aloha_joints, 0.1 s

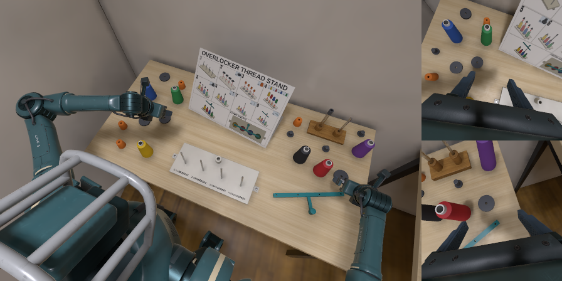R joints 70 72 -77 74 -95 54 1, 559 -534 96, 49 0 -87, 0 -100 0, 110. L joints 101 57 -94 122 -110 82 74, 476 230 205, 47 6 -88, 13 -99 0, 71. Torso joints 374. Base. Camera 140 -215 963, 37 24 -90, 47 -88 -5
[1.755, 1.001, -1.648, 2.133, -1.922, 1.436, 1.285, 0.65, 1.229, 1.260, -1.342, 1.284, -1.655, 0.934, 0.021, 1.00, 0.374, 0.000, 0.000, 0.000]

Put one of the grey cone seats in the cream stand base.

[1.689, 1.108, -1.723, 2.130, -2.033, 1.336, 1.280, 0.65, 1.227, 1.260, -1.342, 1.283, -1.655, 0.931, 0.021, 1.00, 0.375, 0.000, 0.000, 0.000]
